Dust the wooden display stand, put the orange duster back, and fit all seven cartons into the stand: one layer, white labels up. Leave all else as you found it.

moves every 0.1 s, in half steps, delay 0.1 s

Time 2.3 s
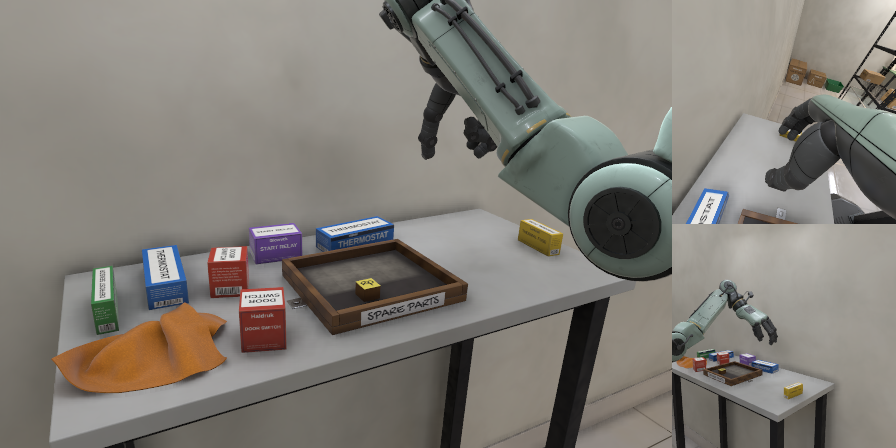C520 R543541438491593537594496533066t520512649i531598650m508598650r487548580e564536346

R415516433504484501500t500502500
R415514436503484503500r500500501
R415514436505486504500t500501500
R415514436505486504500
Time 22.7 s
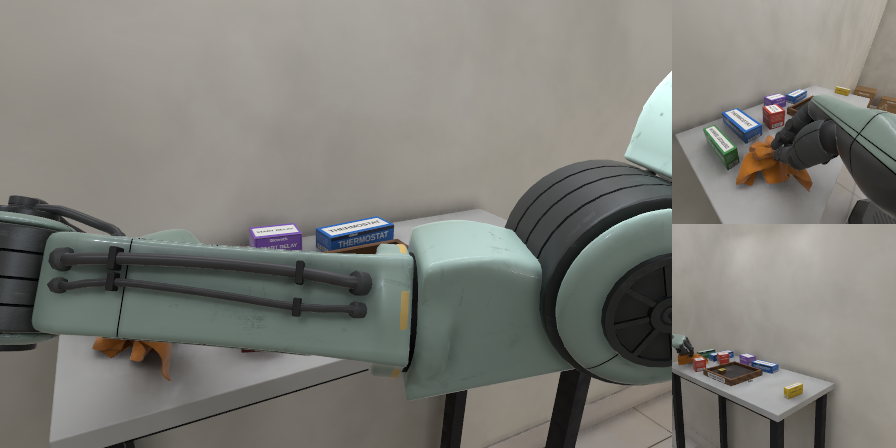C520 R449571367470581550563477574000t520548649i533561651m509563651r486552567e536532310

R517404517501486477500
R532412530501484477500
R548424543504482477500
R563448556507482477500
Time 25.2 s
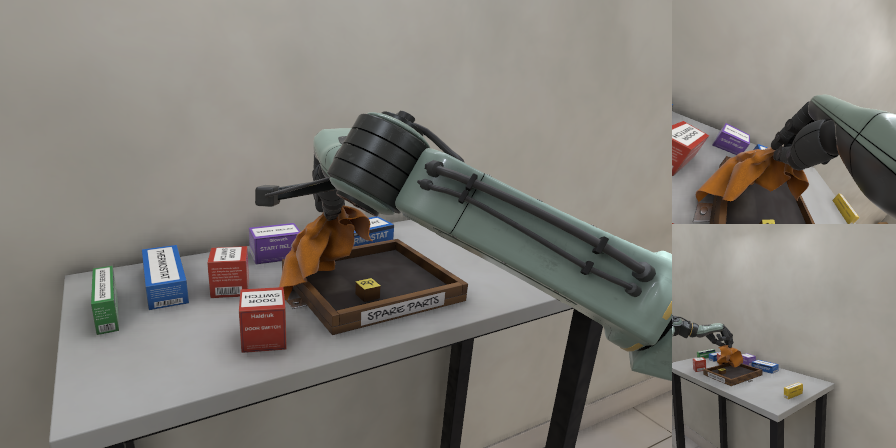C520 R497555408494580559493441580000t520549649i533561650m509563651r486552567e581547312

R499526502
R496548505
R496568507
R498576509
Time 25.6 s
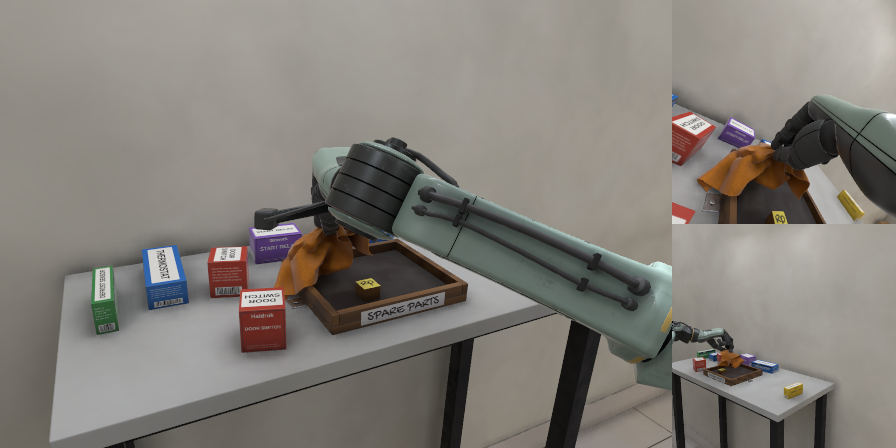C520 R496564409495580559493441580000t520549649i533561650m509563651r486552567e582547312

R498572509
R501560511
R504546514
R504528511
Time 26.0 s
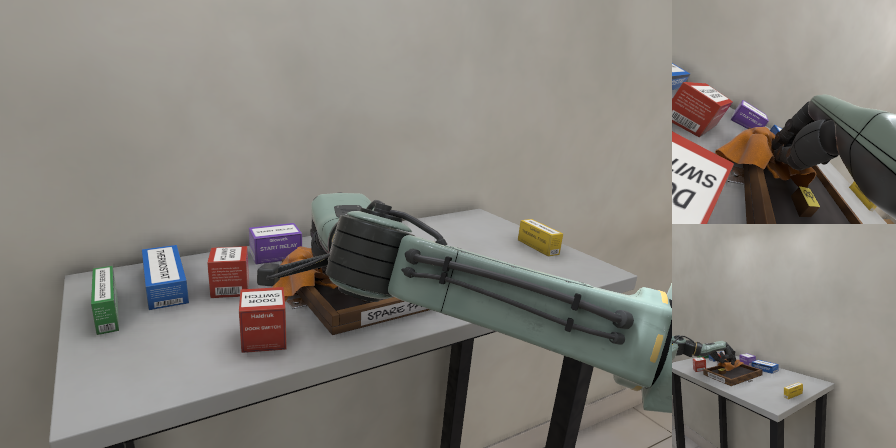C520 R496579411495580559493441580000t520549649i533561650m509563651r486552567e582547312

R499516504
R487512494
R476512485
R488512471
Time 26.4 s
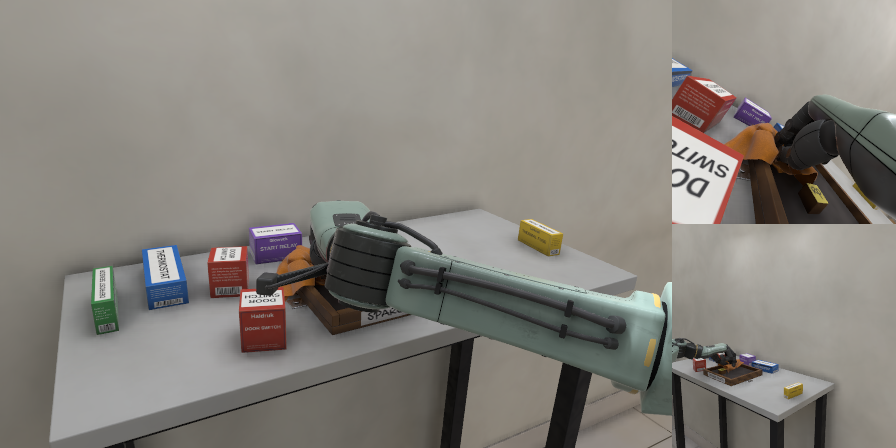C520 R495580411494580560493440580000t520549649i533561650m509563651r486552567e580547313

R508510457
R523510451
R530510458
R528510479
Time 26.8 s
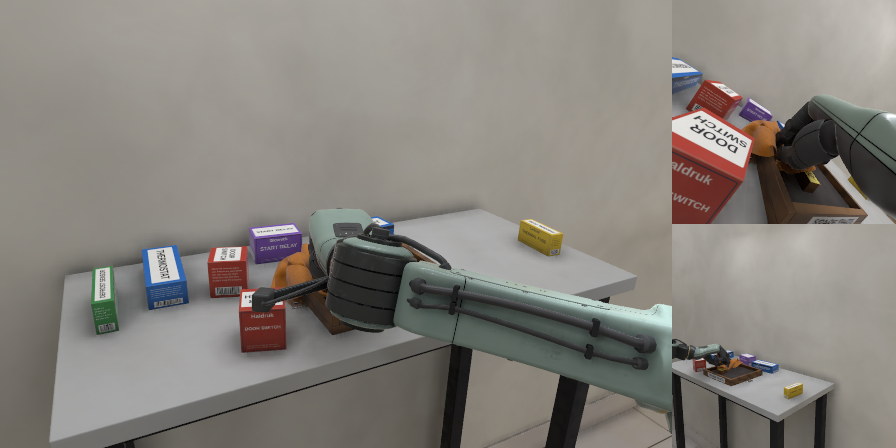C520 R496580402494580560493440580000t521549649i533561651m509564651r486552567e584548311

R517510504
R505510528
R494510545
R487510552
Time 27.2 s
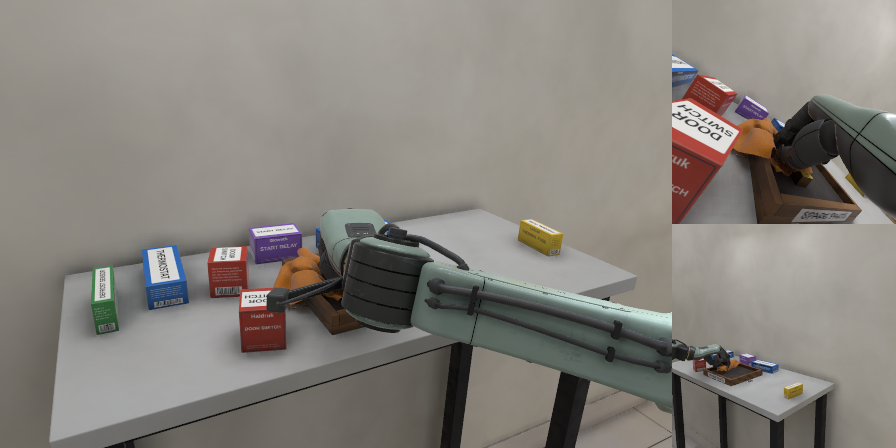C520 R499580404494580559493440580000t521549649i533561651m509564651r486552567e587548309

R484510547
R478510520
R474510494
R488510471
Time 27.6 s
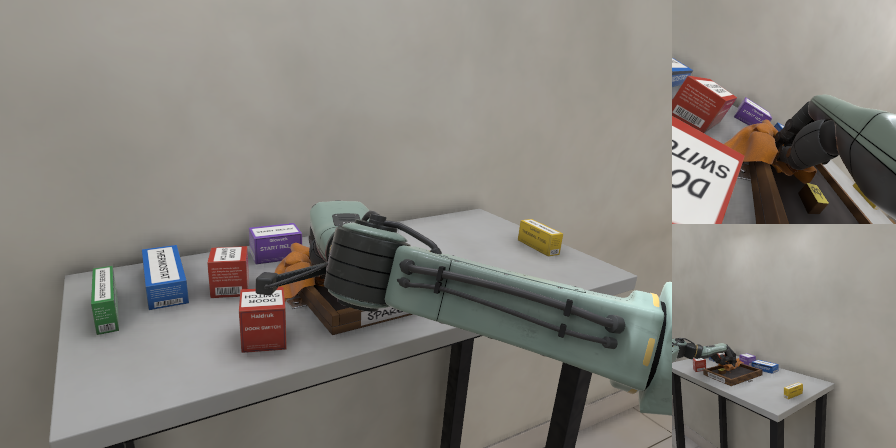C520 R494580411494580559493440580000t520549649i533561651m509564651r486552567e580547313

R508510457
R524510453
R530510458
R528510479
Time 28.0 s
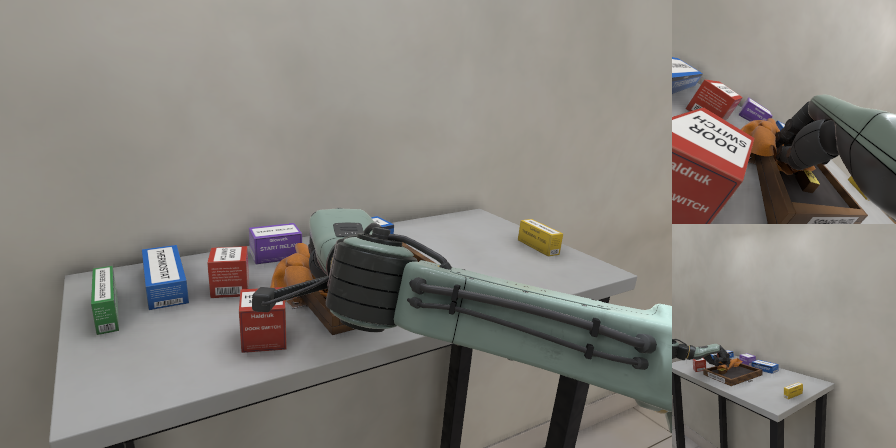C520 R496580402494580560493440580000t521549649i533561651m509564651r486552567e584548311

R517510504
R504510527
R494510545
R487510552
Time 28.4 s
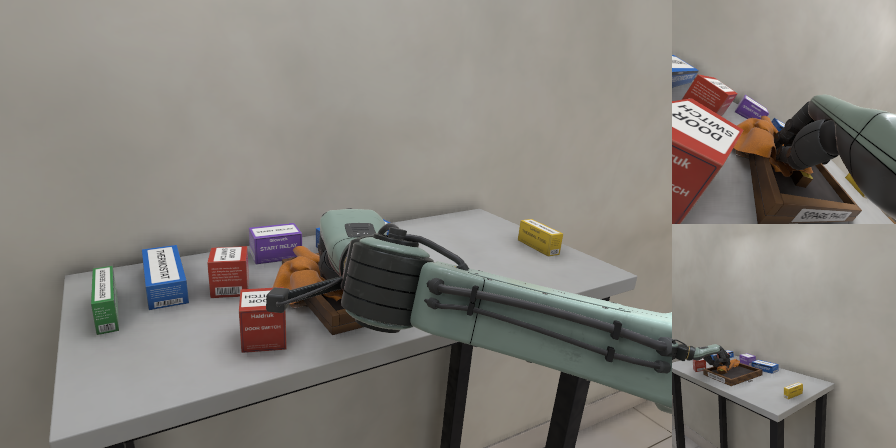C520 R499580404494580559493440580000t521549649i533561651m509564651r486552567e587548309

R486510548
R478510520
R475510492
R488510471
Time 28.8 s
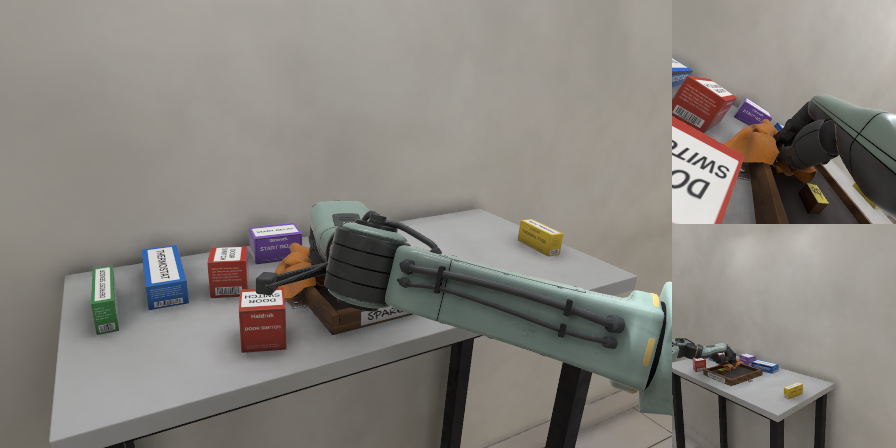C520 R494580411494580559493440580000t520549649i533561651m509564651r486552567e580547313

R508510457
R523510451
R530510458
R527510481
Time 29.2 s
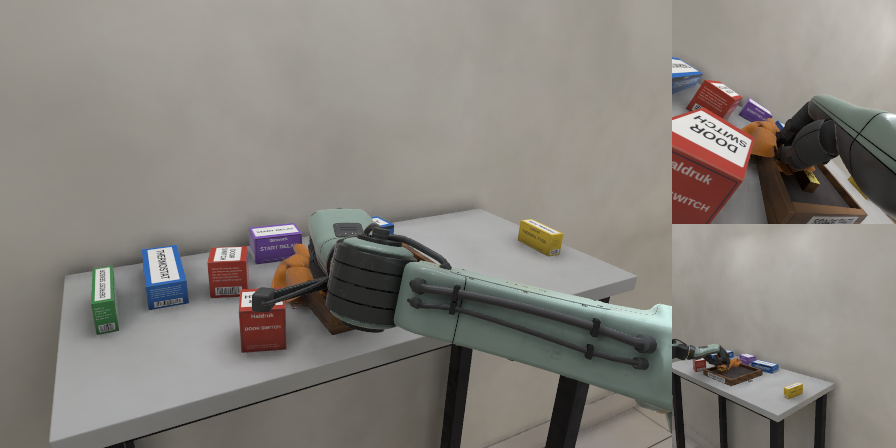C520 R496580402494580560493440580000t521549649i533561651m509564651r486552567e584548311

R517510504
R505510528
R496510541
R494510532
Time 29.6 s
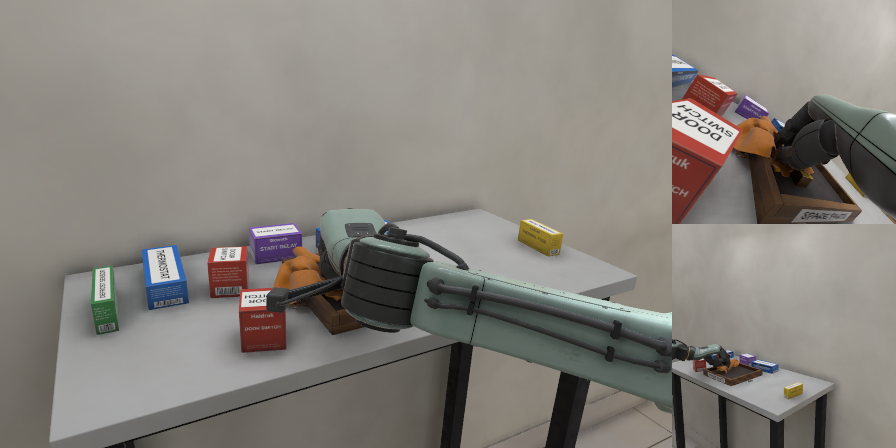C520 R499580404494580559493440580000t521549649i533561651m509564651r486552567e587548309

hold
hold
hold
R502504501
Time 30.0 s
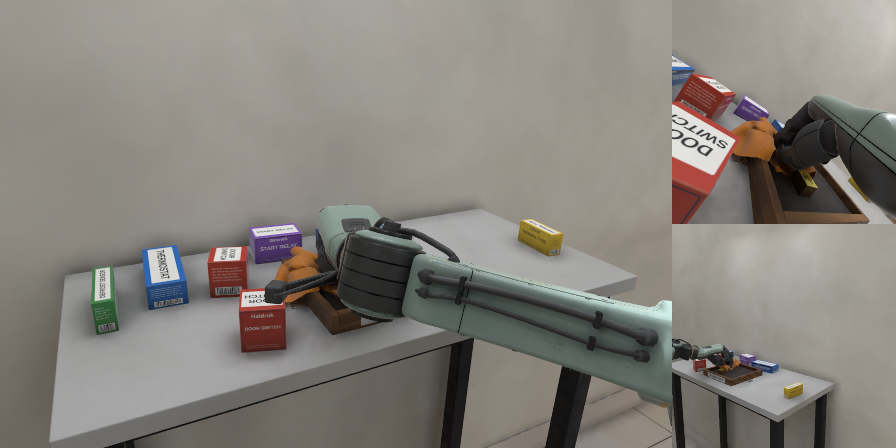C520 R498580407494580559493440580000t521549649i533561651m509564651r486552567e584548311

R502494501499502502500
R502466501495508506500
R500434500491514511500
R497412497490518515500
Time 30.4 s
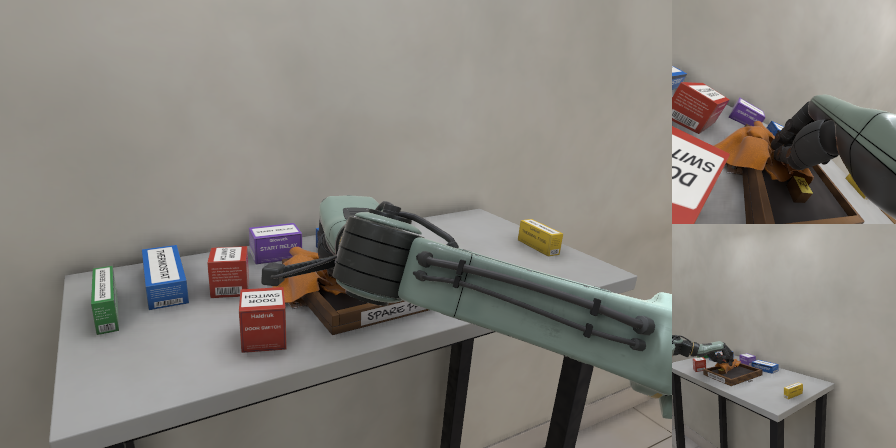C520 R498575407494582557498442582000t521549649i533561650m509563651r486552567e584548311

R492404494490518518500
R480406486490518518500
R467414474490520518500
R451430462490520518500
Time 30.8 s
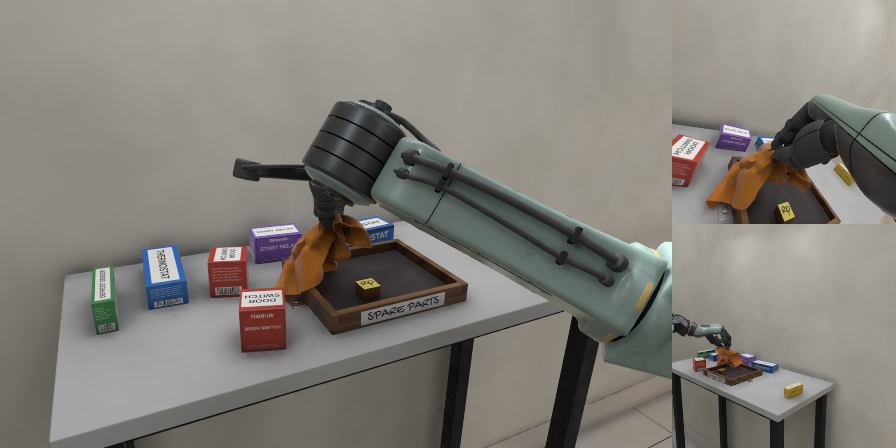C520 R495555405489585552518450585000t521549649i533561651m509563651r486552567e577547314

R441446453492518519500
R431470445492518519500
R425488440493518520500
R422496437493518520500
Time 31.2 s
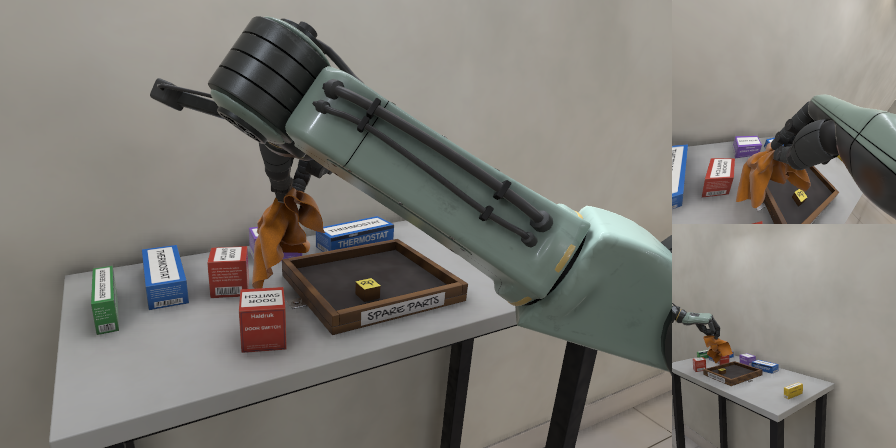C520 R481545393483586549537459584000t521549649i533561651m509563651r486552567e562543316

R422500434493516520500
R424504436496514520500
R427510438498514521500
R433528443498516521500
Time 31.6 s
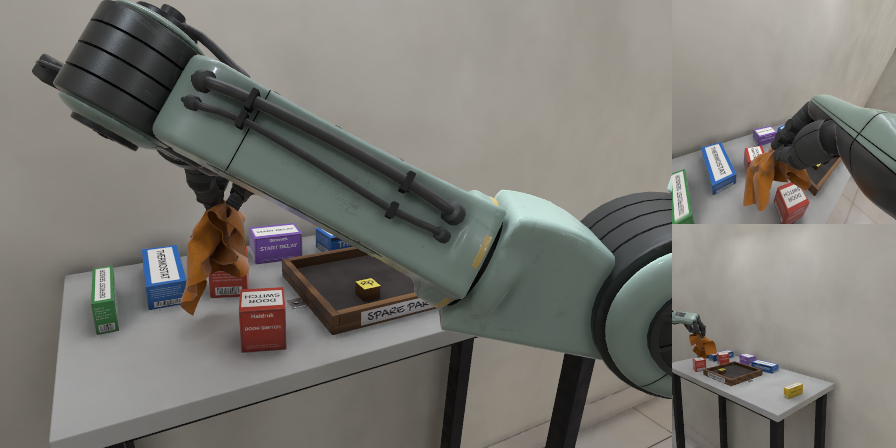C520 R464546379476584549553469579000t521549649i533561651m509563651r486552567e547538314

R440548450498514521500
R453566460499510517500
R466576472498508514500
R480580483499506510500
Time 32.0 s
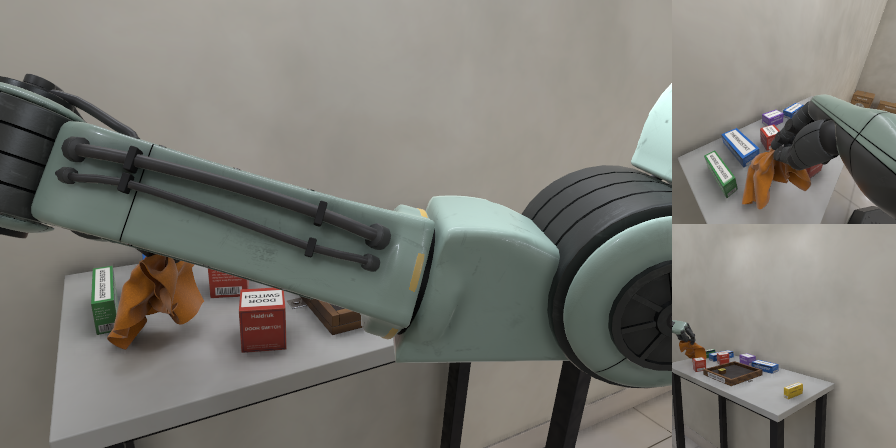C520 R451558369470580552565477573000t521549649i533561650m509563651r486552567e538533310

R492580491
R497572497
R500560500
R502538501
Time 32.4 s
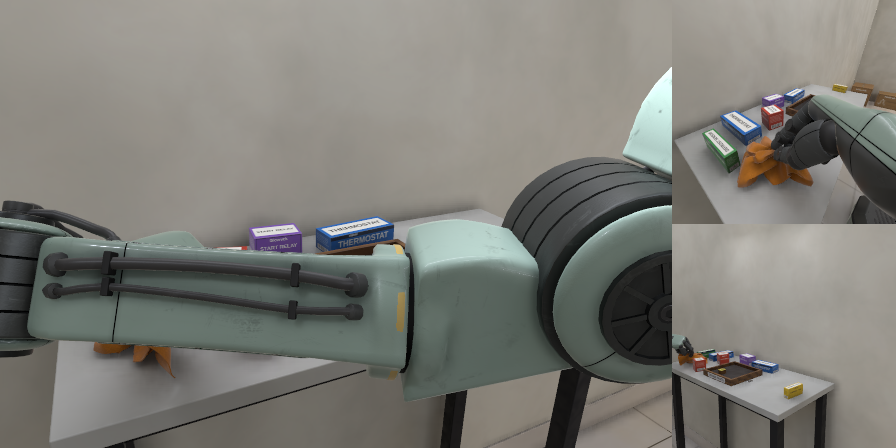C520 R449575367468579553567479571000t521549649i533561650m509563651r486552567e535531309

R500518500
R501506498
hold
R500500500
